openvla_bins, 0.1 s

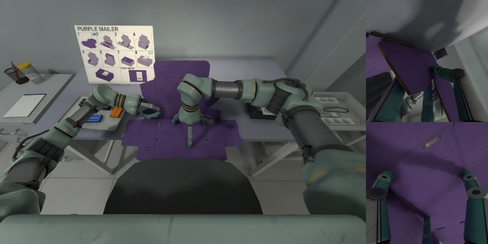R 27 31 628, 0 59 81, -86 42 -31, 142, tips 0 -82 147, 71 41 147, -70 42 147. L -112 -51 631, 93 23 30, 0 -78 63, 1, tips 0 14 146, 6 -1 145, -5 0 145. Base. Head 0 53. Camera 1287, 0 -60 -80

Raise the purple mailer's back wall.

128 128 128 128 128 128 255 128 128 128 128 128 128 128 128 128 128 128 128 128 128 128 0 128 128 128 128 128 128 128 128 128 128 128 128 128 128
